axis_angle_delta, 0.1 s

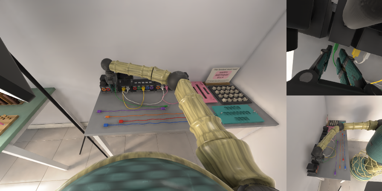R 790 216 81, 4 0 -100, 1 -100 0, 24. Base. Camera 132 -4 644, 71 -3 -71, -5 -100 0

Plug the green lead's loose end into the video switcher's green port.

position: -1.3 -1.0 3.4; rotation: 0.00 0.01 -1.00 1.5; gripper: 3.4
base: 0.0 0.0 0.0
